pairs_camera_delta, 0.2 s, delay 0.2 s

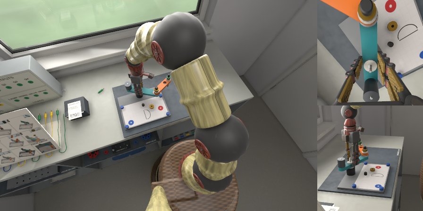R -117 -102 916, -1 44 90, -19 88 -43, 39. Camera 875, 0 -44 -90

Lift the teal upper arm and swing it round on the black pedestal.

position x=+0 y=+1 z=+2 rotation rx=-0.2 ry=-0.1 rz=+0.0 grip=+12
